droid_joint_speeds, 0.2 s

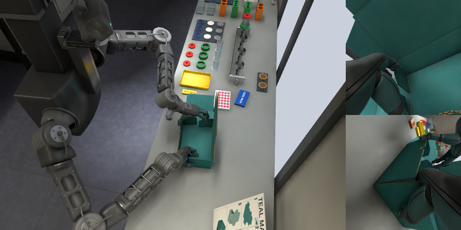R joints 42 51 -65 112 52 -39 -44, 521 -105 35, 59 -2 -81, 0 100 -3, 13, tips 13 35 123, 22 64 125, 4 62 124, -12 61 122. L joints 69 37 -91 118 26 -89 96, 504 92 78, 10 1 -99, -97 -22 -10, 96, tips 16 20 119, 21 -114 120, 3 -122 118, -12 -109 120. Torso joints 306. Base. Camera 530 -656 1178, -10 58 -81, 99 13 -2

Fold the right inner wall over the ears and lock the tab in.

[0.00, -0.02, 0.00, -0.01, -0.05, -0.03, 0.04, 1.00, 0.005, 0.015, -0.010, -0.004, -0.008, -0.006, 0.004, -0.012, -0.005, 0.000, -0.013, -0.002, 0.00, 0.00, 0.00, 0.00, 0.00, 0.00, 0.00, 0.00, 0.000, 0.000, 0.000, 0.000, 0.000, 0.000, 0.000, 0.000, 0.000, 0.000, 0.000, 0.000, 0.000, 0.000, 0.000, 0.00]
